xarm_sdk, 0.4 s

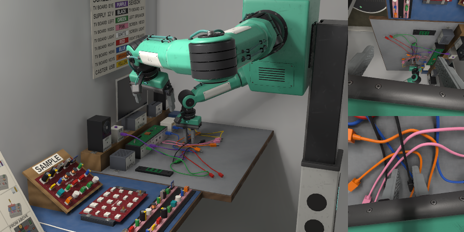R 501 -390 22, -1 -18 -98, 100 -2 -1, 22. L 376 306 389, 3 -51 -86, 99 -10 10, 110. Base. Camera -227 1705 803, 34 -89 -29, -93 -36 1
right.set_servo_cartesian([501.0, -389.8, 22.0, -179.7, 10.2, 88.9])
right.set_gripper_position(174)
left.set_servo_cartesian([376.3, 305.7, 388.9, 173.5, 29.9, 81.0])
left.set_gripper_position(850)
base.move(0.0, 0.0, 0.0)

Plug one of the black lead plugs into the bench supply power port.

right.set_servo_cartesian([506.8, -409.5, 21.5, -179.7, 9.2, 89.4])
left.set_servo_cartesian([376.6, 305.6, 388.8, 173.5, 29.9, 81.0])
